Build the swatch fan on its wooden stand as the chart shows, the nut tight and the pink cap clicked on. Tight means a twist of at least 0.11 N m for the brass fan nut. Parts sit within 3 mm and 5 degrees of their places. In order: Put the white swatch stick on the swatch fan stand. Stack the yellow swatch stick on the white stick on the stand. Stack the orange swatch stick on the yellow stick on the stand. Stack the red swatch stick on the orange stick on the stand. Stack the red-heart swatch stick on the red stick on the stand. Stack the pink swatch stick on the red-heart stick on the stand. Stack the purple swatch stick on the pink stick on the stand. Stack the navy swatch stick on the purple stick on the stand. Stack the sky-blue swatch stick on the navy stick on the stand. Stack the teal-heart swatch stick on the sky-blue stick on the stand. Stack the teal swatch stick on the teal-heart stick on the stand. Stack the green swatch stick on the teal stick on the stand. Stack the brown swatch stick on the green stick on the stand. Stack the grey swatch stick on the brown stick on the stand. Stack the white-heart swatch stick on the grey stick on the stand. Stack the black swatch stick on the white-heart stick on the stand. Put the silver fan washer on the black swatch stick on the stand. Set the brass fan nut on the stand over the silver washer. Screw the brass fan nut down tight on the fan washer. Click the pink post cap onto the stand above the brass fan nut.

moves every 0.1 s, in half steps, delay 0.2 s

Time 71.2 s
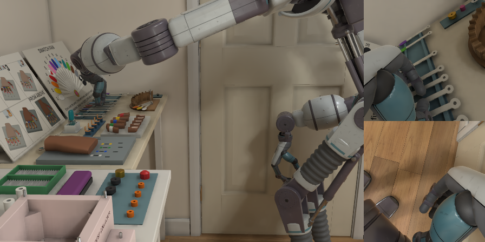C516 R619687668558577475428563529037t521529653i530587655m506587654e709584652 L409601668500600503502503400000t524457633i527427635m509446592e478525556

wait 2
Lt500498500i500501500
Lt500495500i500504500
hold
Lt500496500i500504500
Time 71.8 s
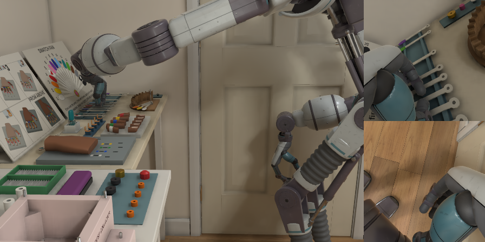C516 R619687668558577475428563529037t521529653i530587655m506587654e709584652 L410602668500600503502503400000t524456633i527427635m509446592e478525556

Lt500500499i500501499
Lt500499499m500500497
Lm500500496
Lt500498499i500502500m500500496
